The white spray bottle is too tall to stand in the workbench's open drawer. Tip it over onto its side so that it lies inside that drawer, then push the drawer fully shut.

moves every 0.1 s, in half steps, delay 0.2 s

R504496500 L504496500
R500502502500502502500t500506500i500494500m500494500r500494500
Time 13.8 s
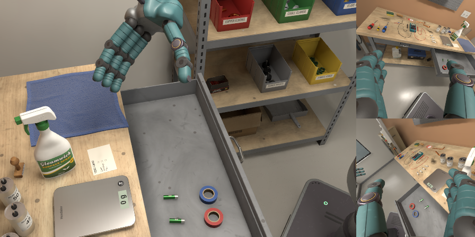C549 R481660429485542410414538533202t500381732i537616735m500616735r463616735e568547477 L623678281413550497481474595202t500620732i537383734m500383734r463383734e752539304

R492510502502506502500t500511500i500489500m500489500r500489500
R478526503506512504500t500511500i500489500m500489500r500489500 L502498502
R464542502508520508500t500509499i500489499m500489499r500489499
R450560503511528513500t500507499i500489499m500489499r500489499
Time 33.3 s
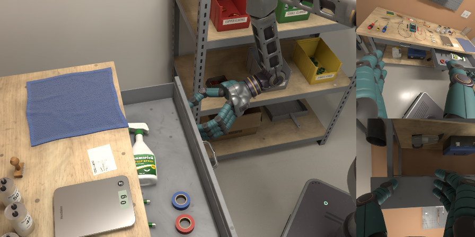C549 R520782503414540469533500406119t500425732i537572734m500573735r463574735e569640524 L623678281413550497481474595202t500620732i537383734m500383734r463383734e752539303

R399496474r500498500
R399496474
R399496474r500498500
R397494476
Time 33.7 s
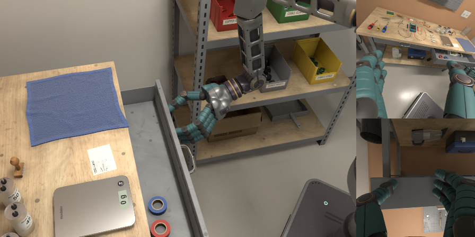C549 R501782498414540469534500406120t500424732i537572734m500573735r463573735e562638518 L623678281413550497481474595202t500620732i537383734m500383734r463383734e752539303

R397494476
R399496476r500498500e462496458
R399496474r500497500
R399496474
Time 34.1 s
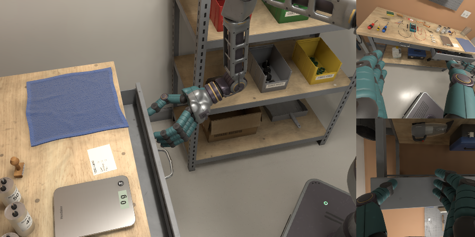C549 R481782493414540469534500406120t500424732i537572734m500573735r463574735e556636512 L623678281413550497481474595202t500620732i537383734m500383734r463383734e752539303

R405494477
R411494479
R427494482
R439494484t500500501
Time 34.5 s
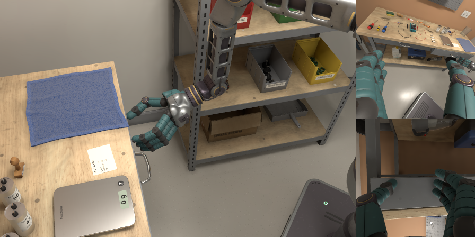C549 R463782488414540469534499406121t500424732i537572734m500573735r463573734e550637505 L623678281413550497481474595202t500620732i537383734m500383734r463383734e752539304

R457494489r500497500
R468494494t500501500
R484496495r500499500
R492496498r500501500
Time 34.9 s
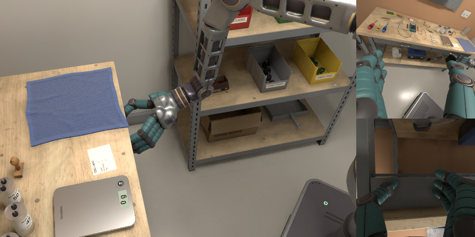C549 R451781485414540469533500406121t500424732i537572734m500573735r463571734e547638500 L623678281413550497481474595202t500620732i537383734m500383734r463383734e752539304

R496496500r500502501
Rr500503501
hold
hold
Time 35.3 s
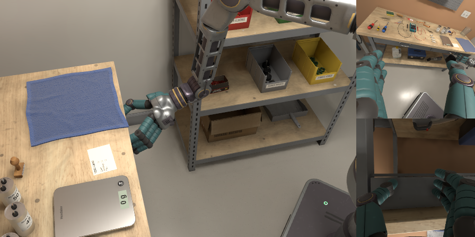C549 R449781485414540469534500406120t500425732i537572734m500573735r463571734e546638500 L623678281413550497481474595202t500620732i537383734m500383734r463383734e753539304

R508496500t500497500i500503500m500503500r500505500
R520496503t500490500i500508500m500508500r500512500
R544496509t500485500i500514500m500513500r500516500
R563492516t500485500i500515500m500515500r500514500
